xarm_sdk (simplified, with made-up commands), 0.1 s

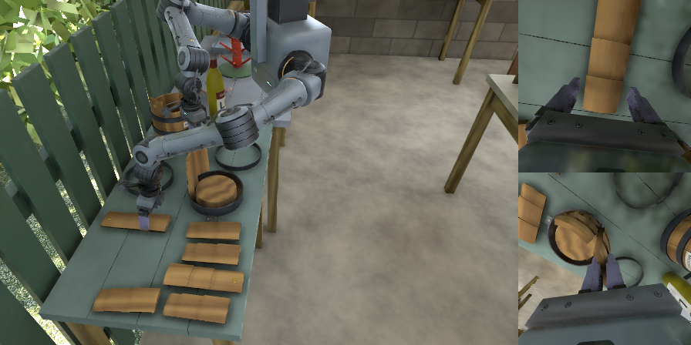R 389 91 219, 0 0 -100, 26 -97 0, 13. L 616 232 52, 18 -10 -98, -51 -86 0, 87. Base. Camera 596 1142 970, -30 -69 -66, -92 40 -1
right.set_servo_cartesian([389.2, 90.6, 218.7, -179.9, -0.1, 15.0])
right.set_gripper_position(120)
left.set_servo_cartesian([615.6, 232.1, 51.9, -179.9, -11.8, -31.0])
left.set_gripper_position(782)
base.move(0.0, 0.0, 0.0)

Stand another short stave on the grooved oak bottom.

right.set_servo_cartesian([388.9, 93.5, 217.7, -179.9, -0.1, 15.0])
right.set_gripper_position(0)
left.set_servo_cartesian([616.6, 232.2, 50.9, -180.0, -11.8, -30.9])
